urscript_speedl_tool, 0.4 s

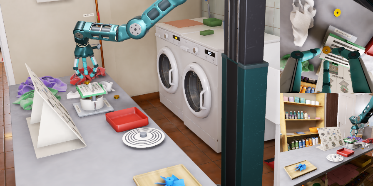R -299 535 1763, 0 100 0, 20 0 -98, 39, tips 0 -28 152, 24 14 152, -24 14 152. Base. Camera 1514, -2 35 94, 100 7 0

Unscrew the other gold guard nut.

speedl(in_tool([-0.001, -0.001, 0.005, 0.00, 0.00, 0.00]), a=5)
rq_move(188)
set_thumb([0.000, 0.000, 0.000])
set_index([0.000, 0.000, 0.000])
set_middle([0.000, 0.000, 0.000])
set_base([0.000, 0.000, 0.000])
